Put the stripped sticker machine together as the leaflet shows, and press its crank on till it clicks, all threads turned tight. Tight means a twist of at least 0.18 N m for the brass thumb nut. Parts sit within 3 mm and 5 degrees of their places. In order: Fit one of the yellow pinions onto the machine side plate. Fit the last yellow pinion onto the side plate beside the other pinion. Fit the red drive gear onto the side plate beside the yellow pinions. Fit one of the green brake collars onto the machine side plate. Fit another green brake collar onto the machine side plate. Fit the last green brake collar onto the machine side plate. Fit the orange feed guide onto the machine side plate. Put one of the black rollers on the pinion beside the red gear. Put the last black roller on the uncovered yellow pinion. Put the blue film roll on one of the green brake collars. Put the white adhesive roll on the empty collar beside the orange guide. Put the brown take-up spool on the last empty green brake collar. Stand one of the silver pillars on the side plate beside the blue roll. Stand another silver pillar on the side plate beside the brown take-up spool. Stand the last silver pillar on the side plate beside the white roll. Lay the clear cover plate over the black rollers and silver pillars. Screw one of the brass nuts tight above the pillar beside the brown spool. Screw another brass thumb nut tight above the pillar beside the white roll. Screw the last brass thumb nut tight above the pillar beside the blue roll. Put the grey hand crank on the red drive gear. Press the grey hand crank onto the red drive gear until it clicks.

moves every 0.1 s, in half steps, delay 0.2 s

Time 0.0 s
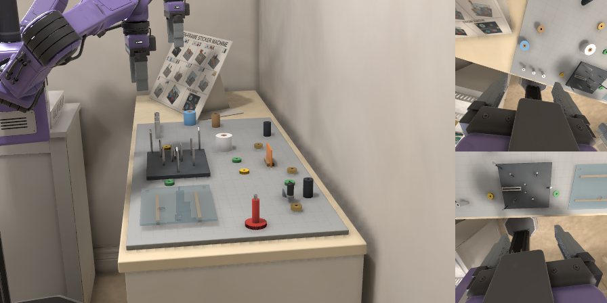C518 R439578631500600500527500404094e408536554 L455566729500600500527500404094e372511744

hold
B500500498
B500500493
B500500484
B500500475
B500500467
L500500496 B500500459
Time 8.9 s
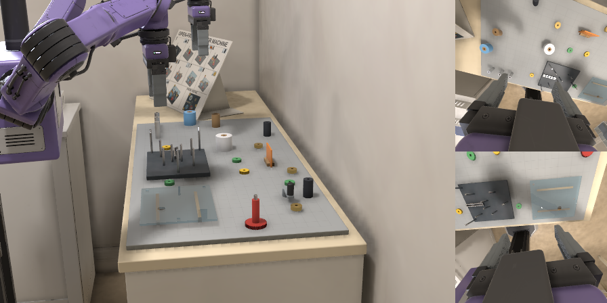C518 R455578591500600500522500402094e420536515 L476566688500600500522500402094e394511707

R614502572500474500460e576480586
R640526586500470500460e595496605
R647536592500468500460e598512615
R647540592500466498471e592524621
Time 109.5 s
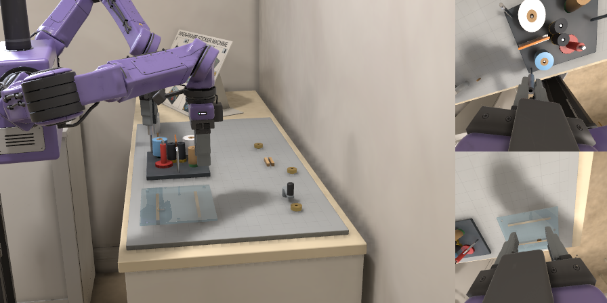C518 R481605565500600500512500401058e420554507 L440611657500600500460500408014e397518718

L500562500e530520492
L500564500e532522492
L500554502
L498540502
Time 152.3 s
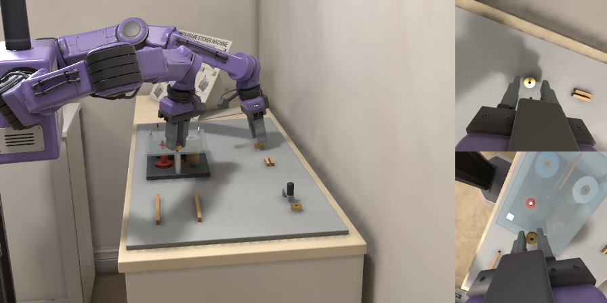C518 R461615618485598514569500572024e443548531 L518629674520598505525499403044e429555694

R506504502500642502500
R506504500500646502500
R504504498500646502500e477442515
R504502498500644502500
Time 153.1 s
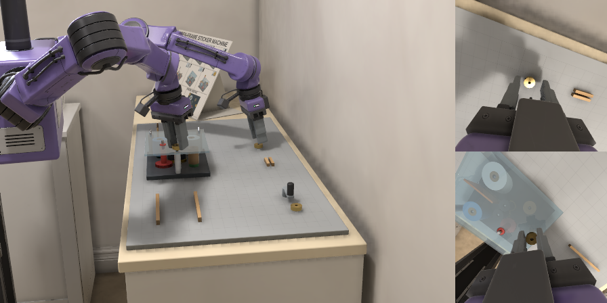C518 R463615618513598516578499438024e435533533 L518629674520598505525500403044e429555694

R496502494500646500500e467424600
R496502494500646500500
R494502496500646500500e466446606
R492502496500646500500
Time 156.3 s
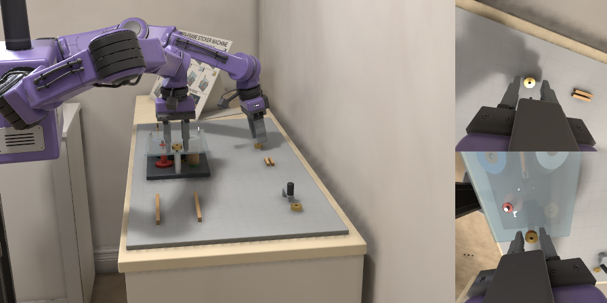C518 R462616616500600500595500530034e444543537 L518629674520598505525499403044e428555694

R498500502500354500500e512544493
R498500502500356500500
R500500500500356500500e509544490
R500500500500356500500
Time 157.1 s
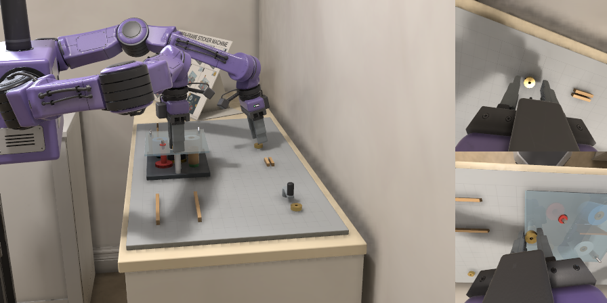C518 R462616616500600500458500591024e447557534 L518629674520598505525499403044e428555694

R500500500500506500500
R500500500500548500500
R500500500500594500500e496476502
R500500500500630500500
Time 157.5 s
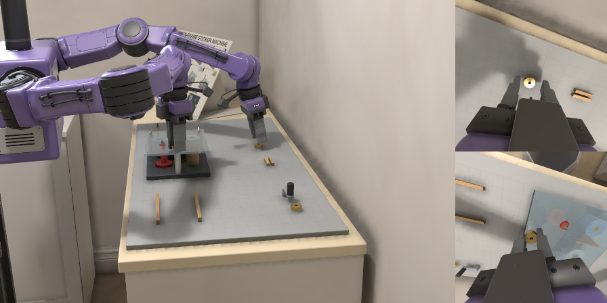C518 R462616616500600500449500586024e448559534 L518629674520598505525499403044e428555694

R500500500500642500500
R500500500500644500500e492460506
R500500500500644500500
R500500500500644500500e490462507
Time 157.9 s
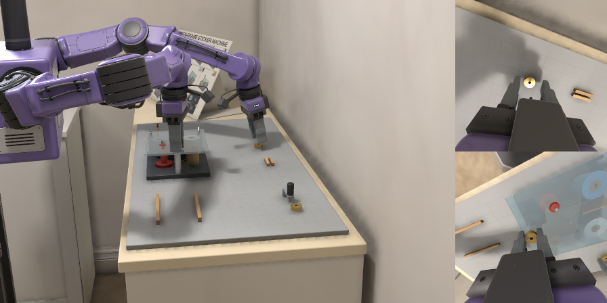C518 R462616617500600500519500598024e447553534 L518629674520598505525499403044e429555694

R500500500500644500500
R500500500500644500500e487458511
R500500500500644500500
R500500500500646500500e485456515
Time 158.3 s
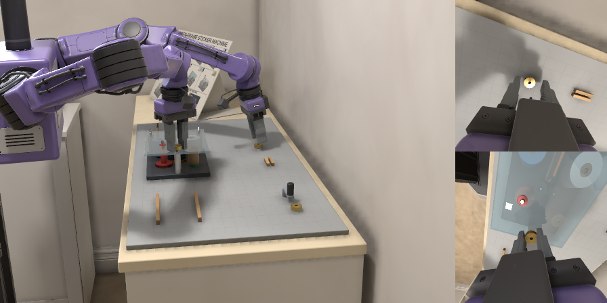C518 R462616617500600500587500550024e445547536 L518629674520598505525499403044e429555694

R498500500500646500500
R498500500500646500500e483454519
R498500500500644500500
R498500500500644500500e479450525
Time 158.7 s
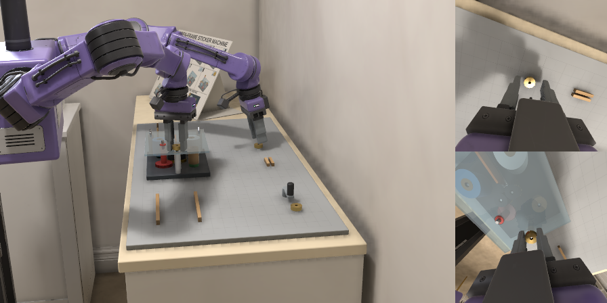C518 R462616617500600500594500466024e442539538 L518629674520598505525499403044e429555694

R498500500500644500500
R498500500500644500500e472448535
R498500500500644502500
R498500500500644502500e468448542
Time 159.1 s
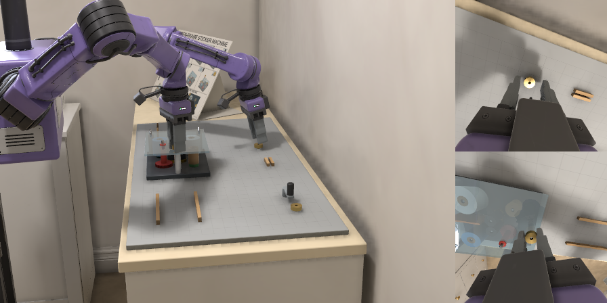C518 R463616617500600500536500407024e439530542 L518629674520598505525500403044e429555694

R498500500500644500500e465446548
R498500500500644500500
R498498500500636500500e461450554
R498498500500598500500
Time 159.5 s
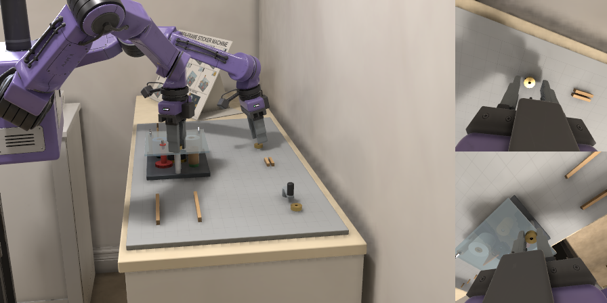C518 R462616616500600500453500412024e433520549 L518629674520598505525499403044e428555694

hold
hold
hold
hold
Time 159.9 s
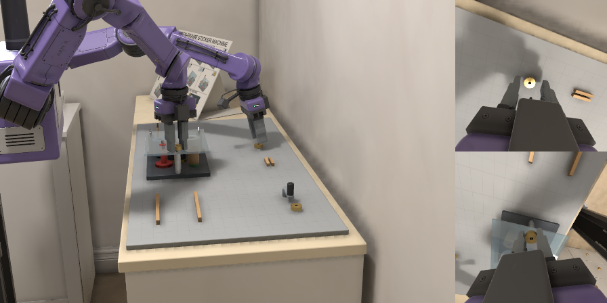C518 R462616616500600500415500448024e427514557 L518629674520598505525499403044e429555694

R498498500498500500510
hold
hold
hold
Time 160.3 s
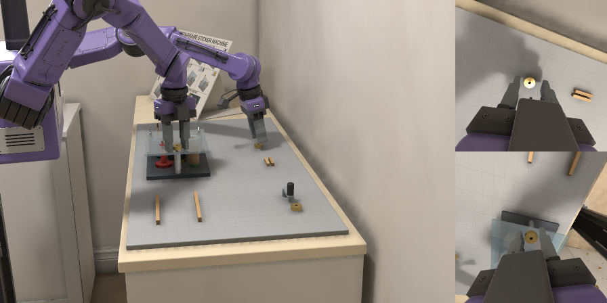C518 R462616616500600500415500448034e427513557 L518629674520598505525499403044e429555694

R500502500500474500500
R500500500500428500500e526528463
R500500500500386500500
R502500498500362500500e541556440
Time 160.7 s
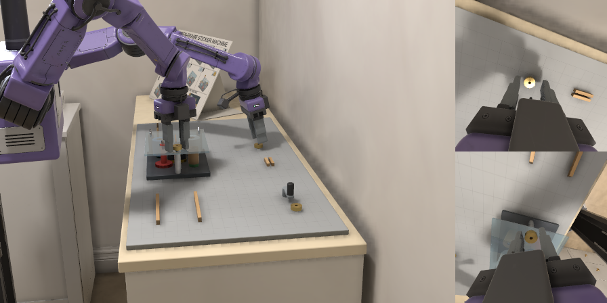C518 R462616616500600499418500442034e427513557 L518629674520598505525499403044e429555694

R502502498500358502500
R500500500500356502500e537560452
R500500502500356500500
R500500500500356500500e532558464
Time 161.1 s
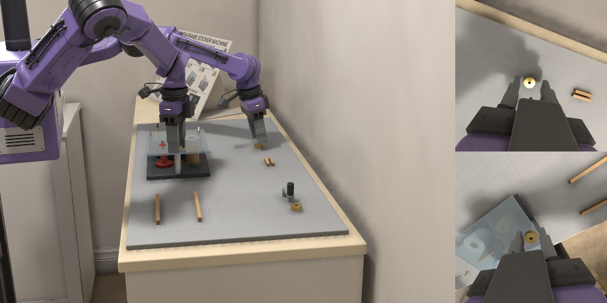C518 R462616616500600500484500401034e434522548 L518629674520598505525499403044e428555694

R500500500500356500500
R500500500500356500500e526556469
R500500500500356500500
R498500500500356500500e521554477
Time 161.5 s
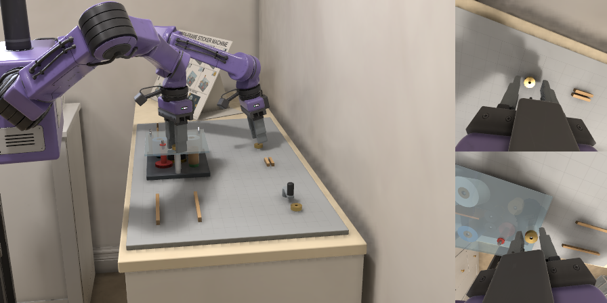C518 R462616616500600500564500423034e439531542 L518629674520598505525499403044e428555694

R498500500500356500500
R500500500500356500500e517550483
R500500500500356500500
R500500500500356500500e515548491
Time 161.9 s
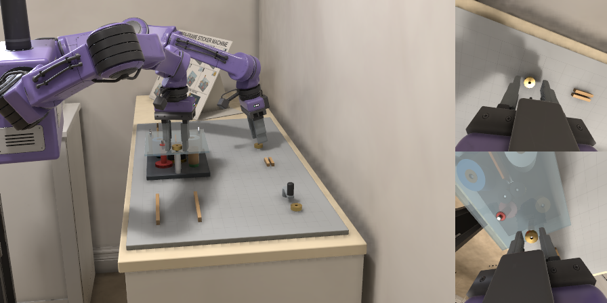C518 R462616616500600500600500498034e443540538 L518629674520598505525499403044e428555694

R500500500500356500500
R500500500500356500500e513546491
R500500500500356500500
R500500500500356500500e510544495
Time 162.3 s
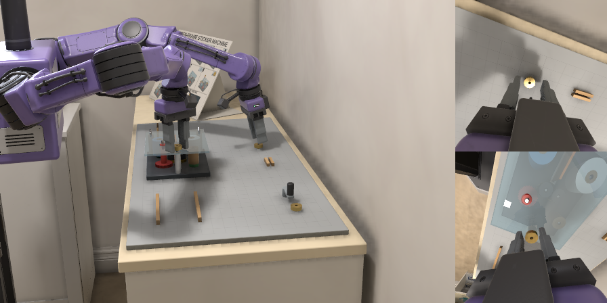C518 R462616616500600500567500574034e445548535 L518629674520598505525499403044e428555694

R500500500500356500500 L500500500
R500500500500356500500
R500500500500380500480e506534496
R500500500500426500500
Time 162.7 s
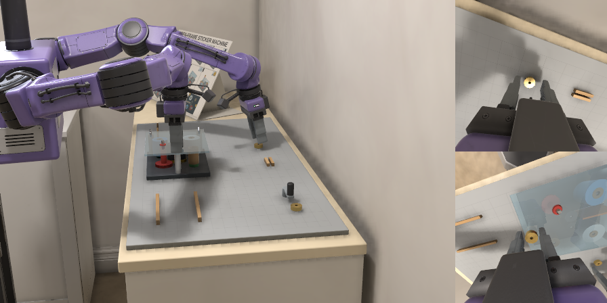C518 R462616616500600500498500600034e447555534 L518629674520598505525499403044e429555694

hold
hold
R500500500500526500500
R500500500500572500500
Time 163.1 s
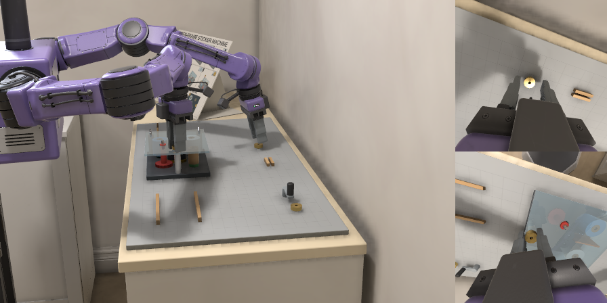C518 R462616616500600500447500585025e448559534 L518629674520598505525499403044e429555694

R500500500500614498500e494468502
R500500500500638498500
R500500500500644500500e492464504
R500500500500644500500
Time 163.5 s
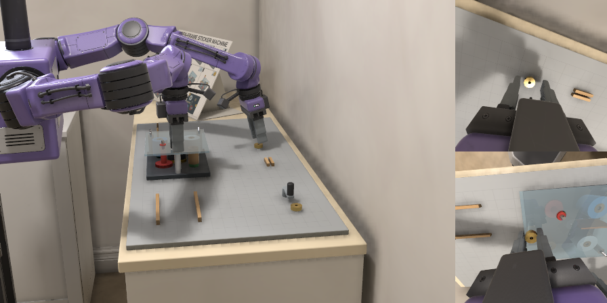C518 R462616617500600500487500599025e447556534 L518629674520598505525499403044e429555694

R500500500500644500500e490460507
R500500500500644500500
R500500500500646500500e487458509
R500500500500646500500
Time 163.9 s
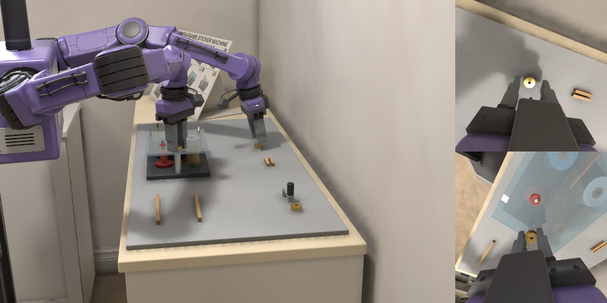C518 R462616617500600500567500575025e446549535 L518629674520598505525499403044e429555694

R500500500500644500500e487456513
R500500500500644500500
R500500500500644500500e483454517
R500500500500644500500
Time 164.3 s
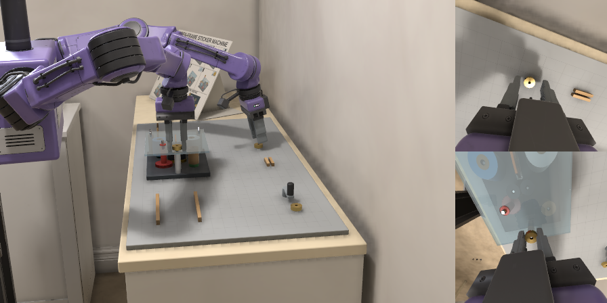C518 R462616617500600500600500498025e443542537 L518629674520598505525499403044e429555694

R498500500500644500500e479452523
R498500500500644500500
R498500500500646500500e476450529
R498500500500646500500
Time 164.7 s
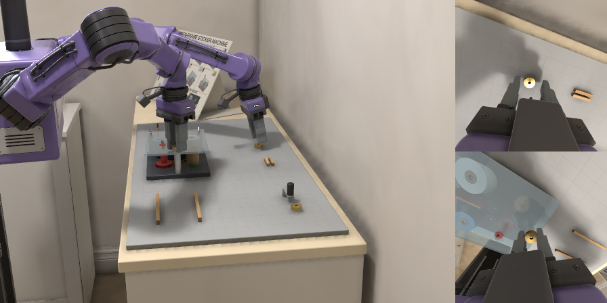C518 R462616617500600500564500423025e440533541 L518629674520598505525499403044e429555694

R498500500500644500500e470448538
R498500500500644500500
R498500500500644500500e463448548
R498500500500644500500
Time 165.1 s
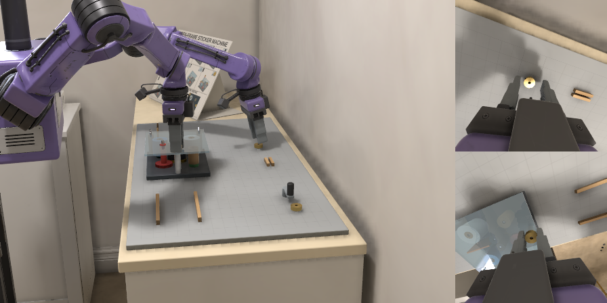C518 R462616617500600500494500400025e435524546 L518629674520598505525499403044e429555694

R500500500500618500500e467460546
R500500500498574500500
hold
hold
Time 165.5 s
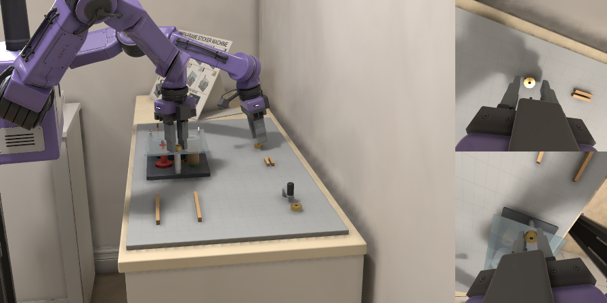C518 R462616617500600500418500443025e429515555 L518629674520598505525499403044e429555694

hold
R500500500500498500510
hold
hold
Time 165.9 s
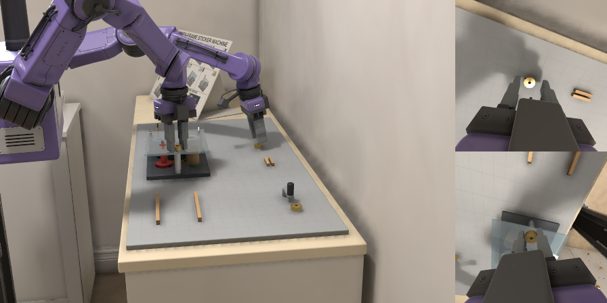C518 R462616617500600500414500449025e428514557 L518629674520598505525499403044e429555694

hold
R498498500500492500500
R498500498500452500500
R500500498500406500500e530534458
R500500498500372502500
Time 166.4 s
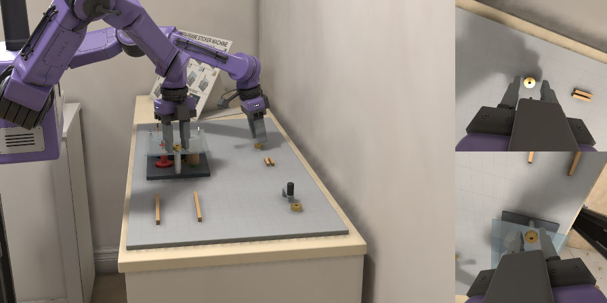C518 R462616617500600500415500448035e428514556 L518629674520598505525499403044e429555694

R502500500500360500500e543558444
R502500500500356500500
R500500500500356500500e534560456
R500500500500356500500
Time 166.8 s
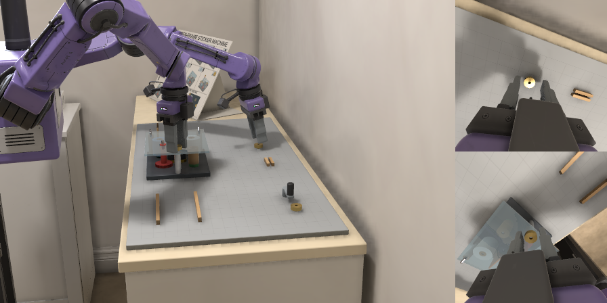C518 R462616616500600500453500412035e433520549 L518629674520598505525499403044e429555694

R500500500500356500500e528558465
R500500500500356500500
R500500500500356500500e523554473
R500500500500356500500
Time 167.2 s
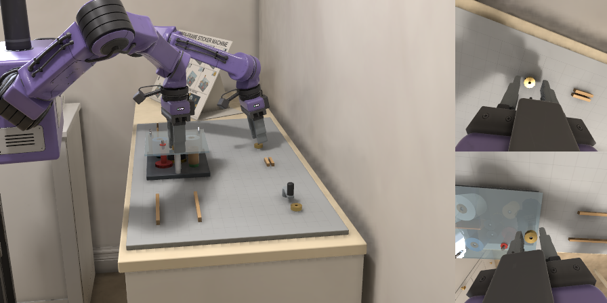C518 R462616616500600500546500411035e439530542 L518629674520598505525499403044e429555694

R498500500500356500500e519550479
R500500500500356500500
R500500500500356500500e517550485
R500500500500356500500
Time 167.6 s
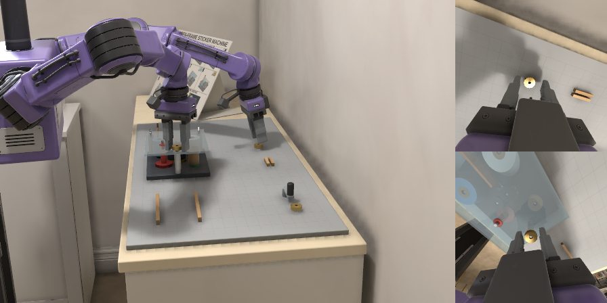C518 R463616616500600500597500477035e442539538 L518629674520598505525499403044e429555694

R500500500500356500500e515548489
R500500500500356498500
R498500500500356500500e511546489
R498500500500356500500
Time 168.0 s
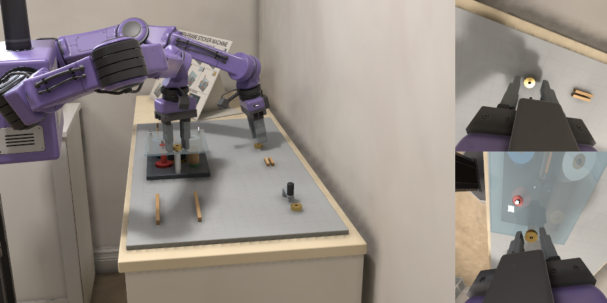C518 R463616616500600500581500558035e445547535 L518629674520598505525499403044e429555694

R500500500500356500500
R500500500500354500500e508540496
R500500500500362500480
R500502500500402500500
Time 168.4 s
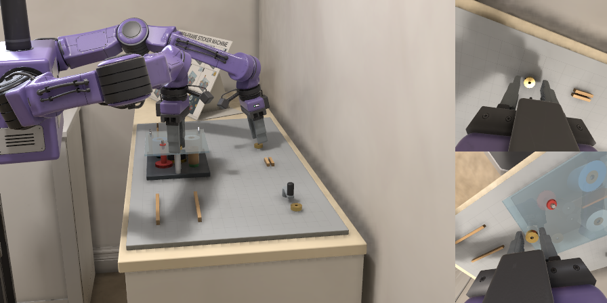C518 R462616616500600500509500600035e447554534 L518629674520598505525499403044e429555694

R500500500
hold
R502500500500506500500
R502500500500548500500e498492498
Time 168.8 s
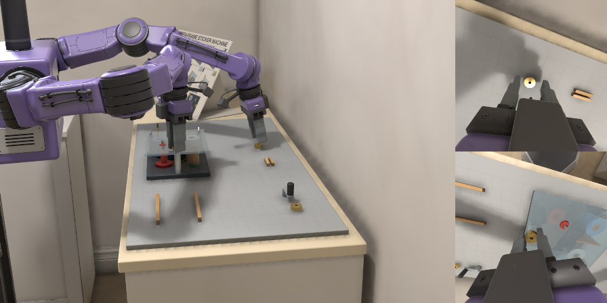C518 R462616616500600500448500585025e448559534 L518629674520598505525499403044e428555694

R502500500500594500500
R502500498500632500500
R502500498500644500500e492460504
R502500498500648500500
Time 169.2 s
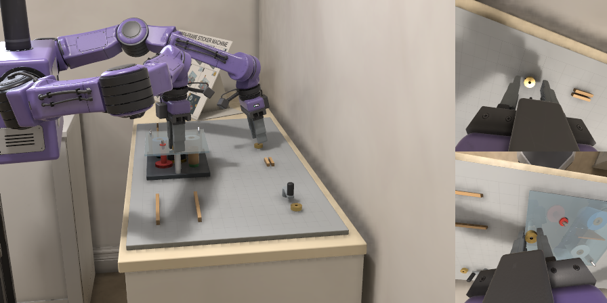C518 R462616616500600500467500594025e448558534 L518629674520598505525499403044e429555694

R502500498500648498500e492462508
R502500498500648498500
R502500498500648500500
R500500498500648500500e487456511
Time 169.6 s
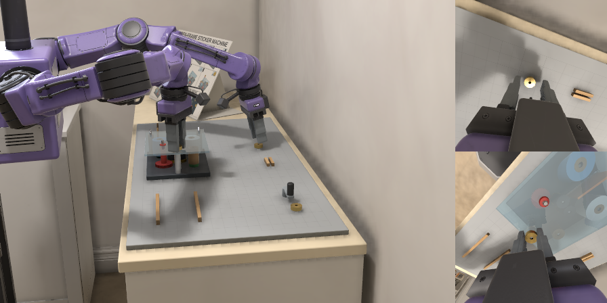C518 R462616617500600500548500587025e446551535 L518629674520598505525499403044e429555694

R500500498500648500500
R500500496498648500500e485456513
R500500496498646500500
R500500496498646500500e483452521
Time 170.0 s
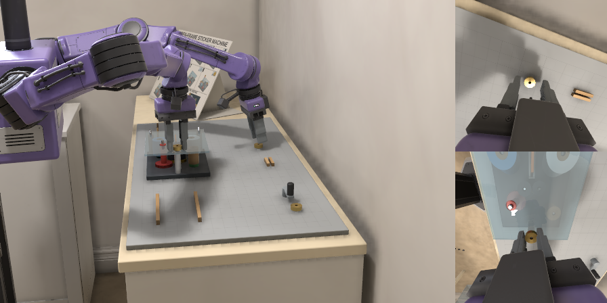C518 R462616617500600500598500520025e444544536 L518629674520598505525499403044e429555694

R500500496500646500500
R500500498500648500500e479448525
R498500498500648500500
R498500498500648500500e472444533
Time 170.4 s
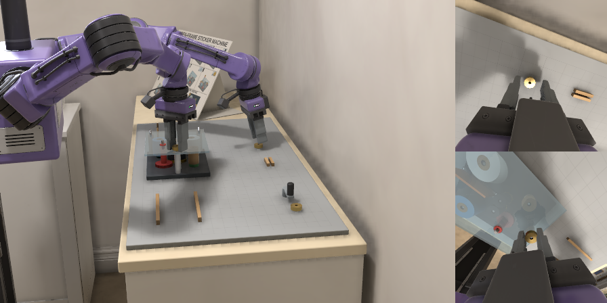C518 R463616617500600500579500439025e441535539 L518629674520598505525499403044e429555694

R498500498500646500500
R498500498500646500500e468446540
R498500498500646500500
R498500498500646500500e463448550
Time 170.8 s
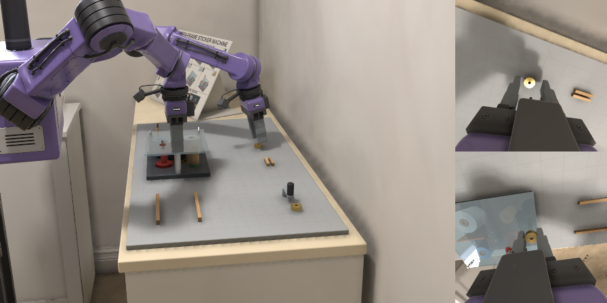C518 R463616617500600500505500400025e436526545 L518629674520598505525499403044e429555694

R498500498500638500500
R498500498500598500500
R498500498500552500500
hold
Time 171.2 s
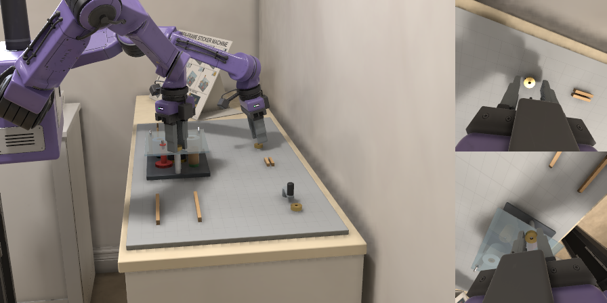C518 R463616616500600500428500430025e430517553 L518629674520598505525499403044e429555694

hold
hold
R500500500500500500510
hold
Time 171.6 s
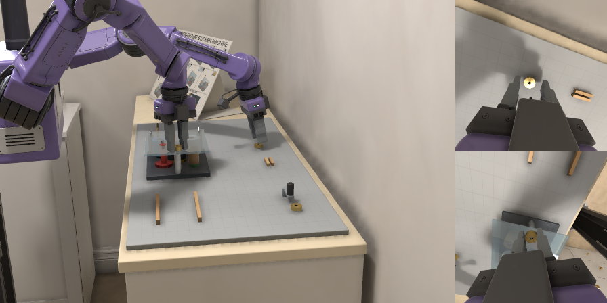C518 R463616616500600500414500449025e428514556 L518629674520598505525499403044e429555694

hold
hold
R500500500500474500500
R500500500500428500500e524528467
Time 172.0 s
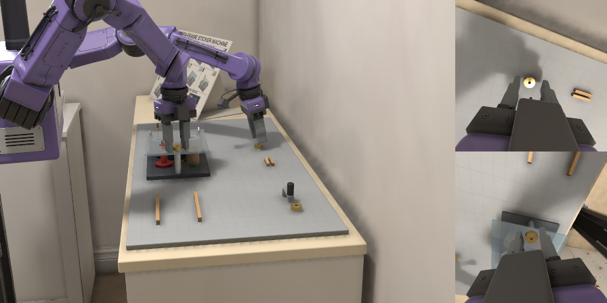C518 R462616616500600500414500449035e428514556 L518629674520598505525499403044e429555694

R498500500500386500500
R500500498500362500500e541556444
R500500498498356500500
R500500500498356500500e536560454
